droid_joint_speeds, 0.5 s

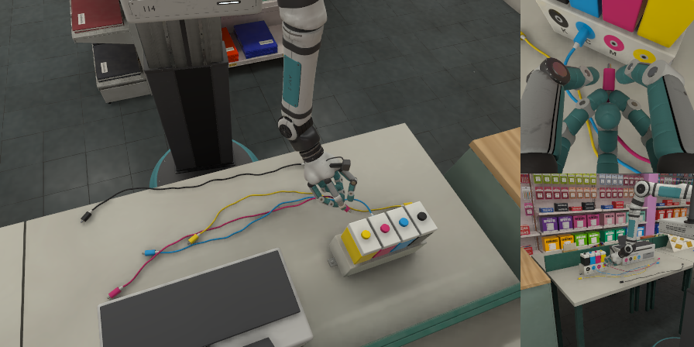R joints -38 73 101 3 -44 144, 555 370 87, 62 43 -65, -10 -78 -61, 24, tips 0 -28 146, 27 -9 147, 5 9 145, 13 -17 93, -6 -3 144. Torso joints 940. Camera 920 45 897, -51 13 -85, 19 98 4

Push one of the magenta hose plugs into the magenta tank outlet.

[-0.32, 0.12, -0.36, 1.28, 0.16, -0.35, 0.95, 0.000, 0.000, 0.000, 0.000, 0.000, 0.000, 0.000, 0.000, 0.000, 0.000, 0.000, 0.000, 0.000, 0.000, 0.000, 0.000]
